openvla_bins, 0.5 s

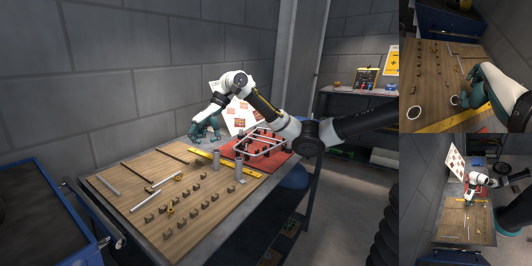R 22 38 689, 9 99 14, -98 11 -15, 17, tips 17 25 107, 17 70 108, 6 44 74, -10 40 66, -22 40 59. Base. Camera 393, -2 -93 -36

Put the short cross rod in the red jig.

80 141 115 147 191 152 27 128 131 128 128 123 128 128 128 129 127 128 128 129 127 128 128 128 128
